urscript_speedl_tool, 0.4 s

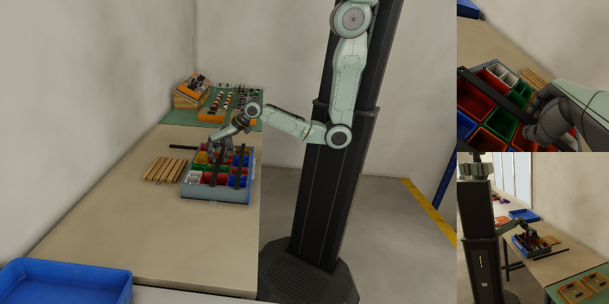R -16 568 1113, -2 100 2, -99 -2 11, 24, tips 20 32 149, 30 75 150, 8 76 150, -13 52 69. Base. Camera 653, 2 43 90, 100 -4 0

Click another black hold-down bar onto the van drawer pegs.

speedl(in_tool([0.000, 0.000, -0.017, 0.00, 0.00, 0.00]), a=5)
rq_move(200)
set_thumb([0.000, 0.005, 0.003])
set_index([0.000, 0.000, 0.002])
set_middle([0.000, -0.003, 0.002])
set_ring([0.000, -0.001, 0.013])
set_base([0.000, 0.000, 0.000])
